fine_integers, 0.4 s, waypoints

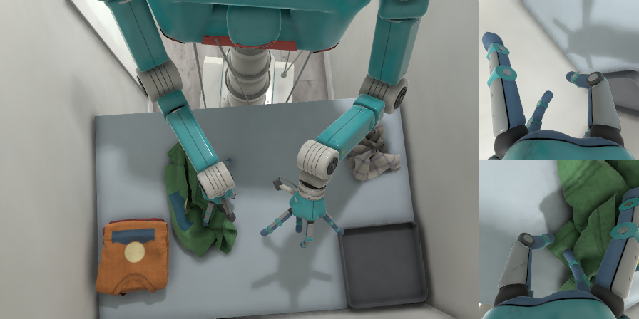R 450 -61 819, 8 -3 -100, -27 -96 1, 25, tips 0 -19 123, 96 0 108, 0 19 123, -95 0 110. L 547 158 987, 78 -2 -62, -62 -14 -78, 34, tips 0 24 123, 92 0 112, 0 -24 123, -96 0 109. Base. Camera 499 6 1932, -13 -1 -99, -7 100 0
44999,-6125,81865,30878,-4246,1231,2470,0,-1905,12266,9613,0,10826,0,1905,12296,-9486,0,10983,54747,15806,98676,-18114,15969,-9024,3433,0,2386,12317,9199,0,11222,0,-2387,12300,-9590,0,10889,0,0,0

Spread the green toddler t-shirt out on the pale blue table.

45008,-6123,81871,30897,-4164,1250,403,0,-1098,11900,9068,0,11304,0,634,11745,-8946,0,11417,54740,15804,98679,-18261,15876,-9045,3440,0,2395,12316,9592,0,10830,0,-2397,12296,-9631,0,10879,16,0,0
